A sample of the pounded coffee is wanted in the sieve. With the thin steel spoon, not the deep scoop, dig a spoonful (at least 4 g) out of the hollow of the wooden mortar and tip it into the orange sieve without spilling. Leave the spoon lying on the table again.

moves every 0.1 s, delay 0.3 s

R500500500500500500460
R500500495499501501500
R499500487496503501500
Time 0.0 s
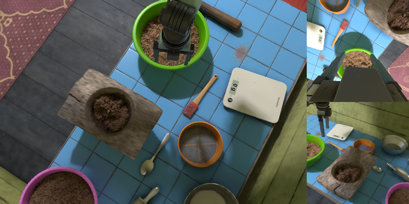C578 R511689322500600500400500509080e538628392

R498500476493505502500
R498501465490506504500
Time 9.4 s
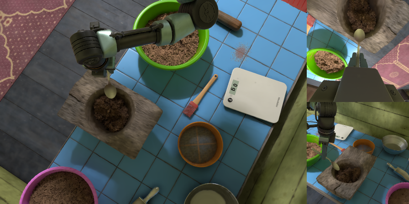C578 R461695315500599515400500502011e525650340

R499520488
R499519487
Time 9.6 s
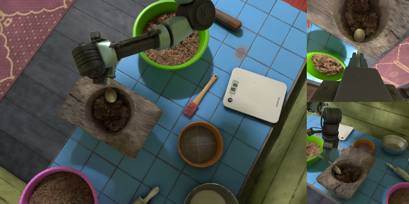C578 R461701312500598517400500502011e524651340

R500516485498500500500
R500513483495500500500
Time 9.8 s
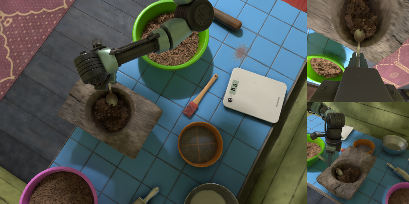C578 R461705310500598517400500502011e523652340

R499510484491500501500
R499509486487500501500
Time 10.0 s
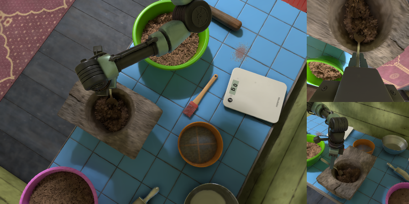C578 R461709306500599517400500502011e522652339

R500507489484500501500
R500504490482500501500
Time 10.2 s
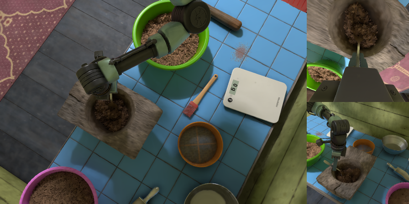C578 R460712303500599512400500502011e521652339

R500500492482500500500
R500497496482500500500
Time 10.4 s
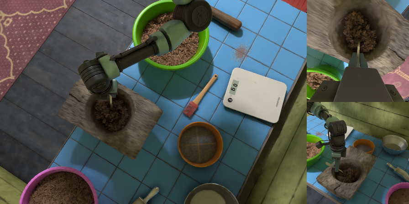C578 R460714300500600502400500502011e522653340

R500493499482500501500
R500490501482500501500e514500513
